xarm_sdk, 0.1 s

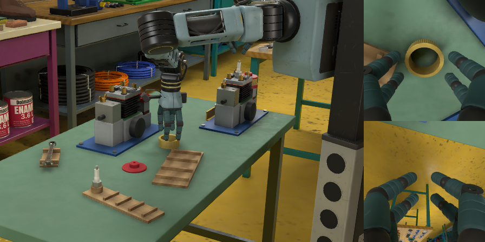R 548 -247 220, 16 -25 -96, 84 54 0, 19, tips 19 -18 131, 19 17 131, -19 17 131, -19 -17 131. L 382 262 47, 0 0 -100, 86 -50 0, 66, tips 18 41 131, 19 -41 131, -19 -40 131, -19 41 131. Base. Camera -837 1414 648, 67 -67 -32, -69 -72 3
right.set_servo_cartesian([547.6, -246.8, 219.7, -179.8, 17.2, 122.6])
right.set_gripper_position(142)
right.move_thumb(18.6, -17.8, 131.0)
right.move_index(18.6, 17.1, 131.0)
right.move_middle(-18.6, 17.3, 130.7)
right.move_ring(-18.6, -16.9, 131.3)
left.set_servo_cartesian([381.6, 261.9, 47.2, 179.9, -0.2, 59.7])
left.set_gripper_position(499)
left.move_thumb(18.4, 41.0, 131.1)
left.move_index(18.6, -40.7, 130.9)
left.move_middle(-18.6, -40.5, 131.2)
left.move_ring(-18.6, 40.6, 130.9)
base.move(0.0, 0.0, 0.0)

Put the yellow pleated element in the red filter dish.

right.set_servo_cartesian([547.5, -246.8, 219.7, -179.9, 17.2, 122.6])
right.set_gripper_position(140)
right.move_index(18.6, 16.6, 131.0)
right.move_middle(-18.6, 17.4, 130.7)
right.move_ring(-18.6, -17.1, 131.3)
left.set_servo_cartesian([381.9, 262.6, 39.9, 179.9, -0.2, 59.7])
left.set_gripper_position(502)
left.move_thumb(18.4, 41.2, 131.1)
left.move_index(18.6, -41.0, 130.8)
left.move_middle(-18.6, -40.8, 131.2)
left.move_ring(-18.6, 40.9, 130.9)
